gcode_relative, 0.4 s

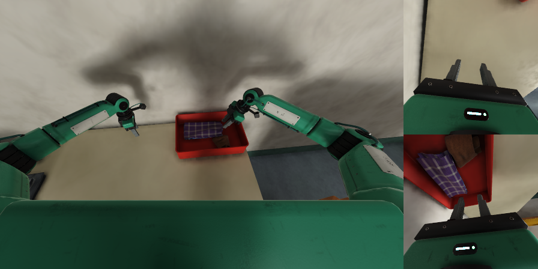R 616 -126 236, 0 49 -87, -100 -1 0, 32. L 598 375 190, -1 -1 -100, -94 -35 1, 48. Base. Head 0 54. Camera 129 1 816, 58 0 -82, 0 -100 0

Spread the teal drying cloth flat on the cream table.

T1 G91 G1 X-3.2 Y-0.5 Z1.3 A1.6 B0.0 C-0.4 S32.4
T2 G91 G1 X3.8 Y33.8 Z-2.3 A0.4 B0.1 C0.6 S50.9
